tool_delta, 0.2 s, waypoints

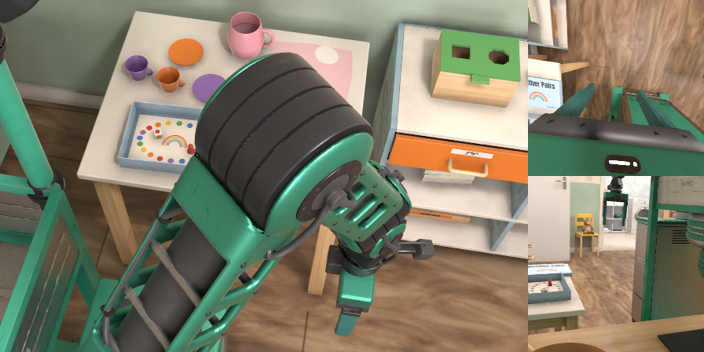R 157 1064 430, 1 100 4, -16 4 -99, 101. Camera 1287, 2 85 53, 100 -2 0

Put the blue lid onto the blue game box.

R478471525514500500460
